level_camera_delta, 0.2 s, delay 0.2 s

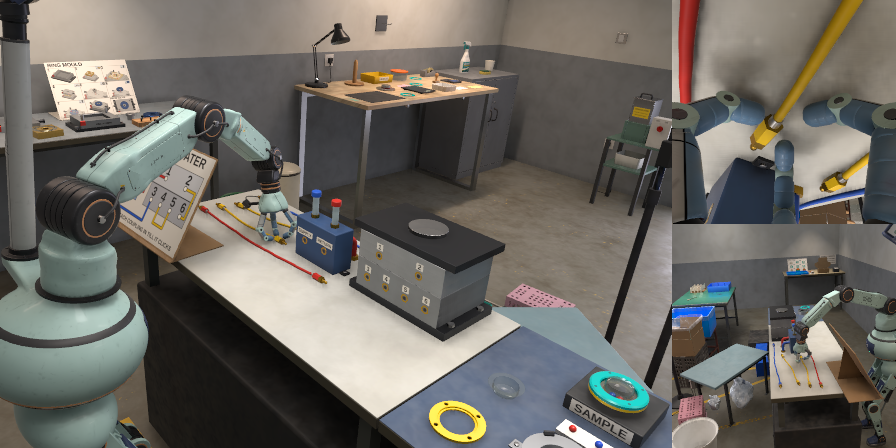R -131 758 1579, 17 97 -17, 73 -1 69, 36, tips 0 -26 133, 22 13 132, -22 13 133. Base. Camera 1612, 3 40 91, 100 -7 0

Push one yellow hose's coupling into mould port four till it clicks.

R500503500500500500490t500505500i497497501m504497500 B500500500
